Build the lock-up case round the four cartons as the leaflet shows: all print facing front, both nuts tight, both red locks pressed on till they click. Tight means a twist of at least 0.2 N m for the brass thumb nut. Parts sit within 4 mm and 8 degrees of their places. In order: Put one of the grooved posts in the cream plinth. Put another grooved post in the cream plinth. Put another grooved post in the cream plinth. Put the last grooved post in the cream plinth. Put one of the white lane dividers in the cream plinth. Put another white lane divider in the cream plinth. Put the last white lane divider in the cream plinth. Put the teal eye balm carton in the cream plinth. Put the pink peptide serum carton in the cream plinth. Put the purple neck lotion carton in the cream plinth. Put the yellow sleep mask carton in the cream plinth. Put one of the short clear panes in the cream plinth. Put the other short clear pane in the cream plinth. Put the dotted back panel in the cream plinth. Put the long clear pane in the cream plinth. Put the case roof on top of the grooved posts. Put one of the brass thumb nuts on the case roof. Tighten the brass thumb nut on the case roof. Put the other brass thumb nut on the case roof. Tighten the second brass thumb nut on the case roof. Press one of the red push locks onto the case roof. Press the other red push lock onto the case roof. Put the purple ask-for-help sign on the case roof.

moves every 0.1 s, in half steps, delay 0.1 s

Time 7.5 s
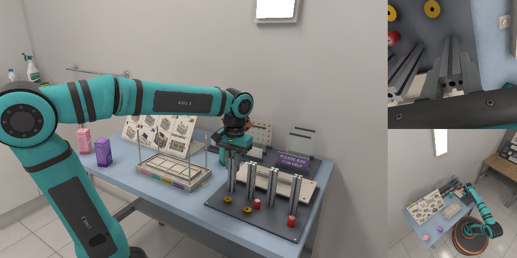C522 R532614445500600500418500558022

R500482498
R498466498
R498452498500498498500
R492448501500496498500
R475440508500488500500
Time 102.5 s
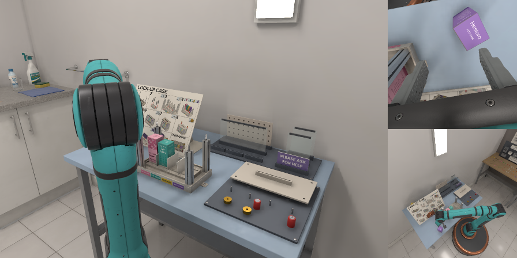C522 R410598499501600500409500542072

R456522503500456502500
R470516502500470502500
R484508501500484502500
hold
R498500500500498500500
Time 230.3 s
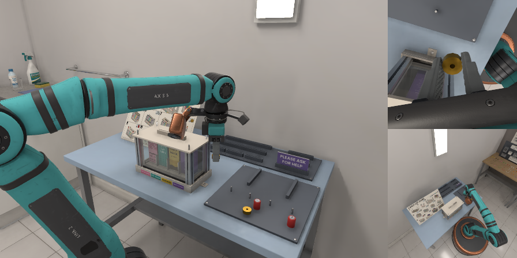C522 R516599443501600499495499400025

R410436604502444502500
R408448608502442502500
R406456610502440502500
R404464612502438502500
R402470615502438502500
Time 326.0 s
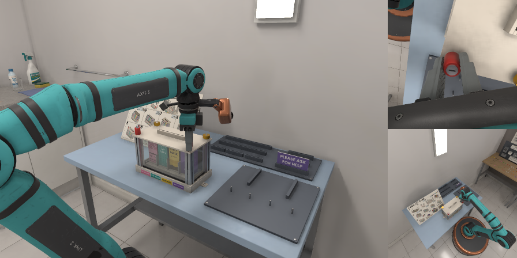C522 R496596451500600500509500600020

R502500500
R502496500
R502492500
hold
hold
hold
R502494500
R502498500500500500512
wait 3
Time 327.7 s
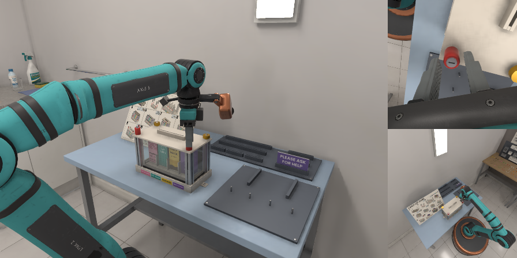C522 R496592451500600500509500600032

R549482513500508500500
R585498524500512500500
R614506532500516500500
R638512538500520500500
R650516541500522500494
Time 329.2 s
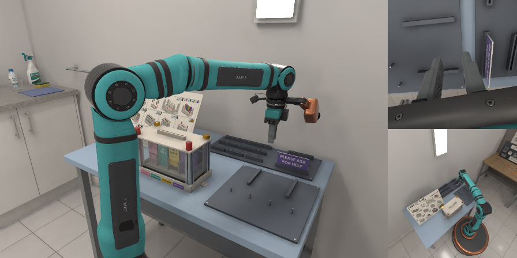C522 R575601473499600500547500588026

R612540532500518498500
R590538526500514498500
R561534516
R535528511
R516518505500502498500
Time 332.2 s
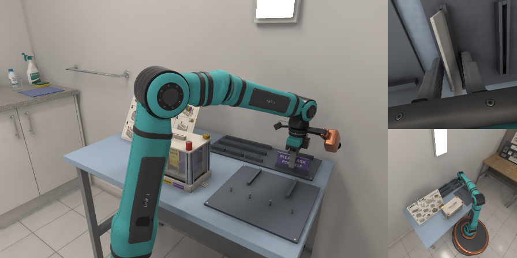C522 R597630478500600500558500582019

hold
hold
hold
R496480496
R496462496
R492442495
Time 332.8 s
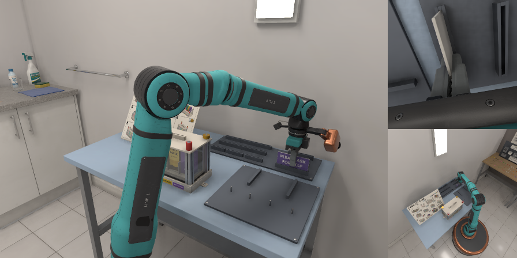C522 R597630479500600501558499582002

R482428497
R458410497
R432396501
R402390501
R380390500
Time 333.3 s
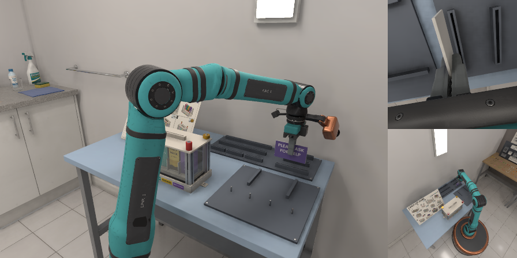C522 R590612478500600500558500582002

R366398499
R358406500
R352414500
R348422499
R346426499
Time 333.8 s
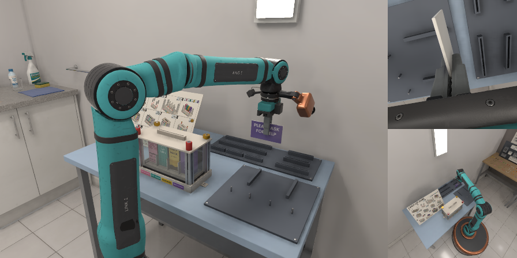C522 R562593479500600500558500582002

R344430499
R342434499
R340438501
R338444501
R336450500
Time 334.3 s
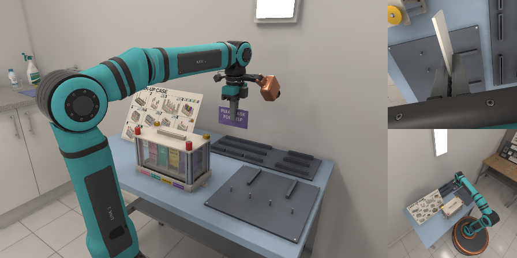C522 R533580479501600500558500582002

R336456498
R334464498
R338476499
R346488499
R368508499
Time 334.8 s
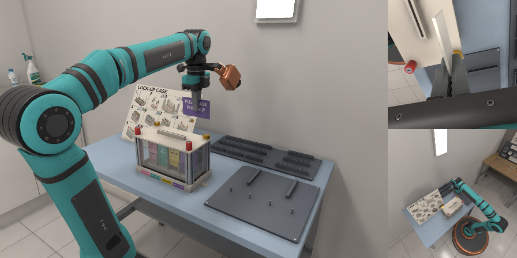C522 R496571480501600500558499582002

R394524501
R430534499
R460534499
R484524499
hold
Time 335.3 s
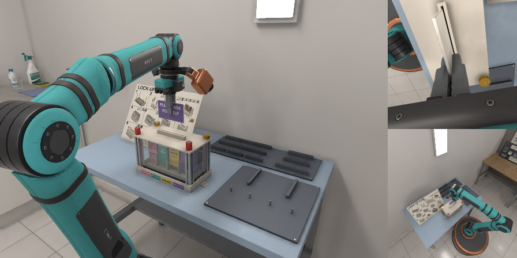C522 R479576480500600500558500582002

hold
hold
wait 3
R500500498
hold
hold
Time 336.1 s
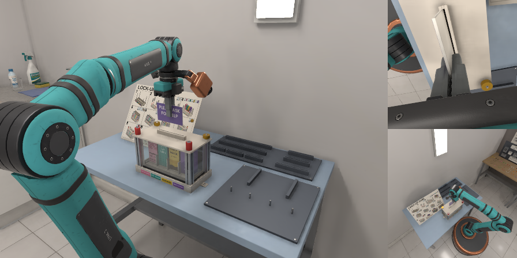C522 R478577480500600500558500582002

hold
R500512496
R502526496
R502540494
R502544494
R500538496
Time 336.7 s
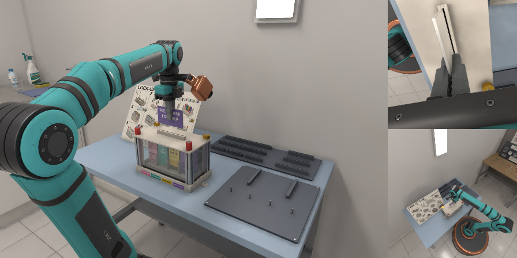C522 R479582479500600500558500582002

R500528498
R500520498
R500514498
hold
hold
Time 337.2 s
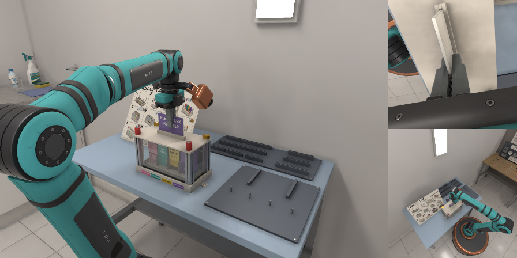C522 R479588479500600500558500582002

hold
hold
R498506498
R498512498
R500516498
R500516498
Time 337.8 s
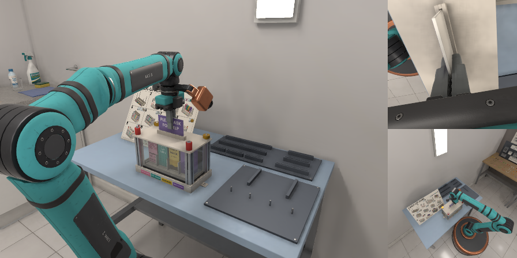C522 R479590479500600500558500582002

hold
hold
hold
R498500500500500500516
hold
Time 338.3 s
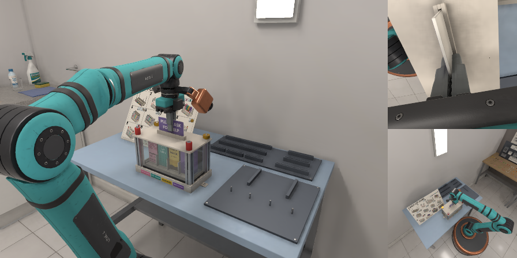C522 R479591479500600500558500582005

hold
R500498498
R500490498
R500474498
R500454498
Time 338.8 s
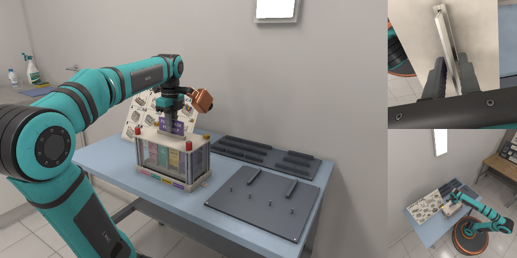C522 R479590479500600500558500582018

R500438498
R500434496
R501440492
R508448474
R517450451
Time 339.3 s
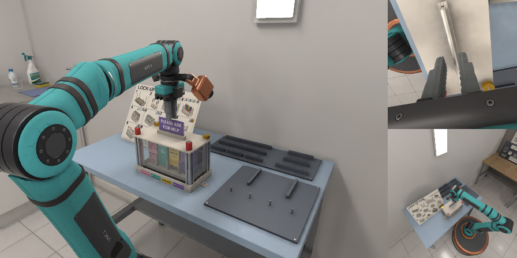C522 R479578478500600500558500582018

R527446426
R535442406
R537444402500500500540
R534452410500500500540
R527462428498500498530
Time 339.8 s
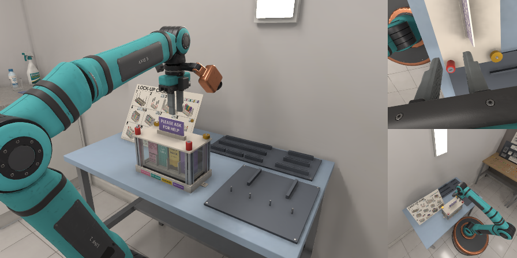C522 R485568463499600501558500582041

R520476447
R512484467
hold
hold
R500498498
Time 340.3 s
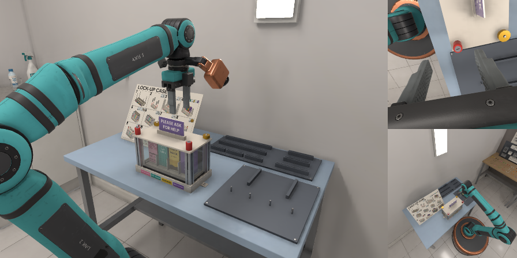C522 R488564454500600500558500582060

hold
hold
hold
hold
hold
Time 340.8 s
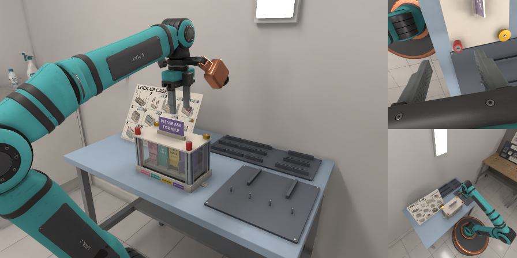C522 R488564454500600500558500582060

hold
hold
hold
hold
hold
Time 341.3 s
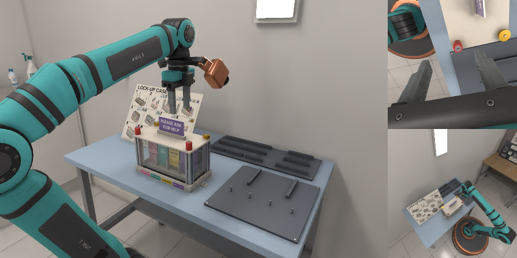C522 R488564454500600500558500582060

done
